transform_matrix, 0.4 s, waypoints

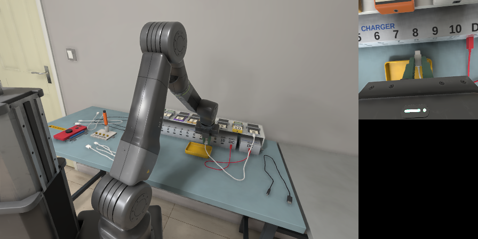R 418 401 48, 18 34 -92, 89 -45 0, 15. Base. Camera 144 -355 505, 15 91 -40, 99 -14 5
matrix: 0.411 0.895 0.175 0.418 0.826 -0.447 0.344 0.401 0.386 0.003 -0.922 0.048; gripper: 0.015
base: 0.000 0.000 0.000

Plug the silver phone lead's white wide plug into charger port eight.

matrix: 0.419 0.891 0.177 0.423 0.821 -0.455 0.345 0.409 0.388 0.001 -0.922 0.042; gripper: 0.000
